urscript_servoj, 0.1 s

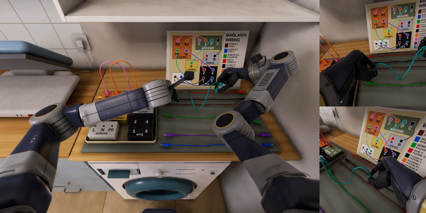R joints 6 66 45 56 7 -108 -33, 615 -271 1018, -18 53 -83, 95 30 -2, 1, tips 15 36 124, 16 58 125, 7 45 62, -10 43 56, -22 42 51. L joints 14 72 -79 95 29 -77 104, 552 -69 1018, 19 -47 -86, -96 -29 -5, 0, tips 15 -37 125, 17 -59 127, 7 -45 63, -10 -43 56, -22 -42 50. Torso joints 595. Base. Head 0 48. Camera 114 -1 1454, 67 0 -75, 0 -100 0
servoj([0.0962, 1.1546, 0.7880, 0.9706, 0.1256, -1.8766, -0.5717]) # right
rq_move(252) # right
set_thumb([0.015, 0.036, 0.124]) # right
set_index([0.016, 0.058, 0.125]) # right
set_middle([0.007, 0.045, 0.062]) # right
set_ring([-0.010, 0.043, 0.056]) # right
set_little([-0.022, 0.042, 0.051]) # right
servoj([0.2435, 1.2480, -1.3769, 1.6516, 0.5105, -1.3525, 1.8101]) # left
rq_move(254) # left
set_thumb([0.015, -0.037, 0.125]) # left
set_index([0.017, -0.059, 0.127]) # left
set_middle([0.007, -0.045, 0.063]) # left
set_ring([-0.010, -0.043, 0.056]) # left
set_little([-0.022, -0.042, 0.050]) # left
set_torso([0.595])
set_base([0.000, 0.000, 0.0000])
set_head([0.0002, 0.8394])

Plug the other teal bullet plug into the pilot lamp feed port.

servoj([0.1031, 1.1753, 0.8112, 0.9184, 0.1553, -1.8860, -0.5687]) # right
rq_move(255) # right
set_thumb([0.017, 0.046, 0.121]) # right
set_index([0.017, 0.049, 0.122]) # right
set_little([-0.021, 0.041, 0.051]) # right
servoj([0.2800, 1.1923, -1.3455, 1.6931, 0.4806, -1.3203, 1.8767]) # left
rq_move(255) # left
set_thumb([0.018, -0.051, 0.120]) # left
set_index([0.018, -0.043, 0.122]) # left
set_little([-0.021, -0.041, 0.051]) # left
